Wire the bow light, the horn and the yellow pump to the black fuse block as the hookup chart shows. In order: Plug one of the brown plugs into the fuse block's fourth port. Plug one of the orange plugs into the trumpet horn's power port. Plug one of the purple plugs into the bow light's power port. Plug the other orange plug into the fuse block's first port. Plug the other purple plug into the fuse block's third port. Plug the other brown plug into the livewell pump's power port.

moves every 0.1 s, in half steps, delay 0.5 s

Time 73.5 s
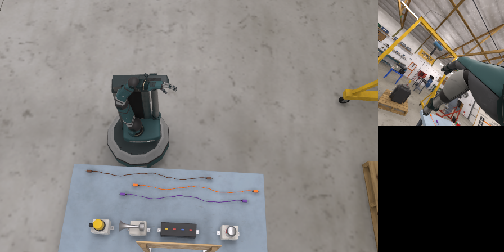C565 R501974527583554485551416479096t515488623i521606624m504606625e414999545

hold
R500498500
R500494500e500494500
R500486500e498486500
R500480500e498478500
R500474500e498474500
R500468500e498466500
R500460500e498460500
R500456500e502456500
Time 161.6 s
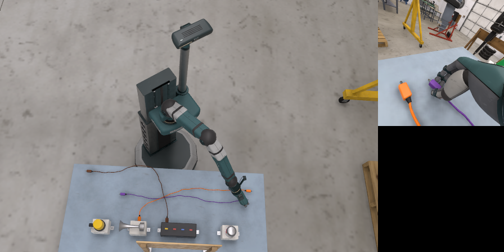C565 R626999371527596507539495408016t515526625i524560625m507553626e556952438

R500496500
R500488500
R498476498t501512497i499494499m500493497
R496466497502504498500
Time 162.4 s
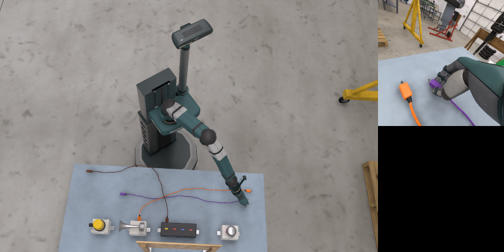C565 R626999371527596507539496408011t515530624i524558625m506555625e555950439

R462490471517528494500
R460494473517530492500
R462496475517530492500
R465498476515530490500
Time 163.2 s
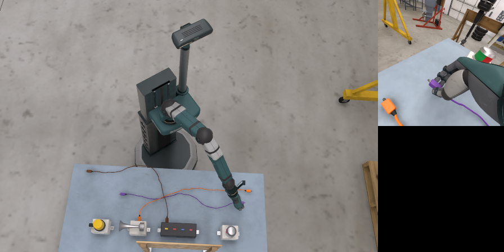C565 R616999364538591514511511401012t515529624i524558625m506555625e549944436

R472502486515530488500
R474502487513530488500
R476502489513532488500
R479502491515532488500
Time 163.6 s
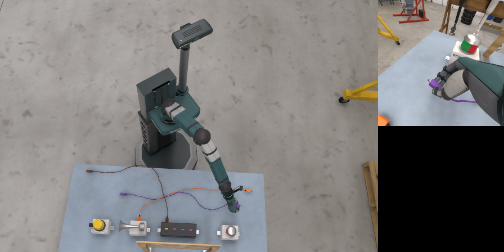C565 R609999360549586514490522403012t515529624i524558625m506555625e546943434

R481504494515532488500
R483504496513532488500
R486504498513532488500
R488504498513532488500
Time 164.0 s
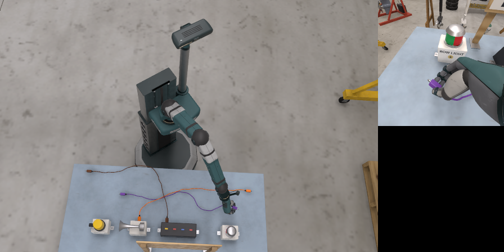C565 R604999357560580510471533410012t515529624i524558625m506555625e543943433

R489504495513532488500
R489504495513532488500t503513497m499492496
R490502497513532488500
R492502497513532488500
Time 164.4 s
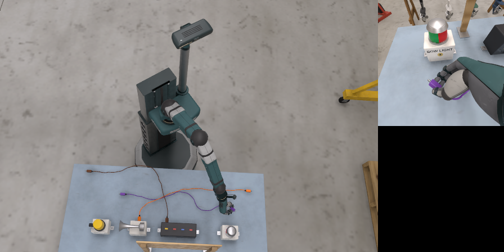C565 R601999355569573503454546424012t515529624i524558625m506555625e542942433

R491502495515532488500
R491502495513532490500
R491502493513530490500
R493502491511530490500
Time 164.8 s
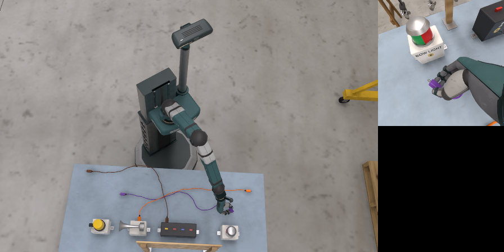C565 R599999354575566492443557441012t515529624i524558625m506555625e542943432

R494504485509526491500
R495508478507520495500
R497508476506514497500
R497506478504510497500
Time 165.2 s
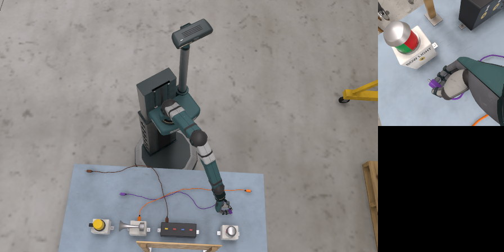C565 R597999353577561480437568462012t515529624i524558625m506554625e542943432

R498504482
R498502486500502500500
hold
R500502498
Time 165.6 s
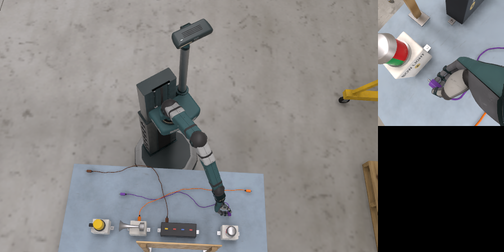C565 R596999349576558471436573478012t515529625i524558625m506554625e542946430

hold
Rt501513496
R500500498
R499500490498502498500
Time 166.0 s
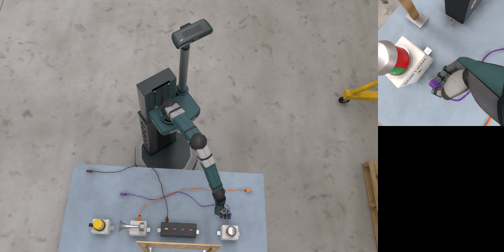C565 R596999345575558469435574481012t515529625i524558625m506554625e542948429

R497500480496504497500
R499500476
R499500478500502498500
R500500482500502500500
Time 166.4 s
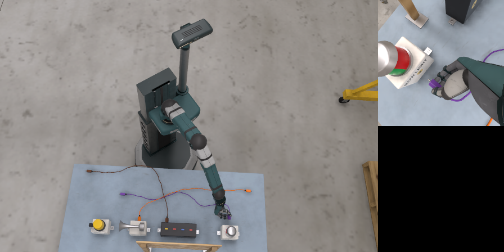C565 R596999345575558469435574481012t515529624i524558625m506554625e542949429

R500498486500502500500
R498498488
R499500490
R499500490
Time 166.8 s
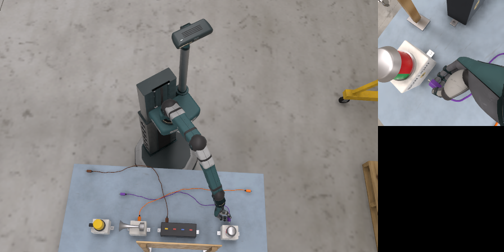C565 R596999341576556466436574480012t515529624i524558625m506554625e541951428

R499500492
hold
Rt501515496i498494498m500492496
Rt502517495i498493497m500491495
